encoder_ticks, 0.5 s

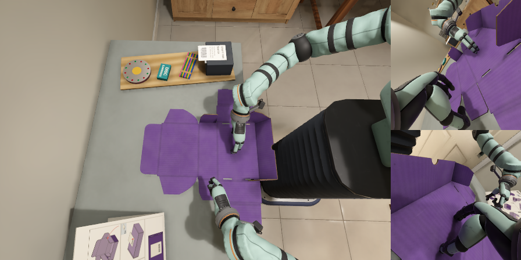R joints 38 27 -42 89 87 -76 -28, 446 -40 815, 11 1 -99, 0 100 1, 60, tips 11 4 105, 17 73 106, 4 80 105. L joints 35 37 -28 85 93 -68 -38, 533 156 859, 24 -9 -97, -25 95 -16, 26, tips 13 -13 90, 13 -65 92, 5 -36 62. Torso joints 285. Base. Camera 592 174 1533, 1 -33 -94, -100 -2 0
2481,2357,1571,3061,3033,1185,1730,60,11,4,105,17,73,106,4,80,105,2451,2465,1733,3010,3108,1278,1618,26,13,-13,90,13,-65,92,5,-36,62,285,0,0,2048

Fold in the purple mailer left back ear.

2477,2351,1566,3047,3020,1191,1723,68,13,0,105,17,79,105,4,80,105,2533,2392,1737,2740,3252,1189,1260,26,13,-13,90,13,-65,92,5,-36,63,285,0,0,2048
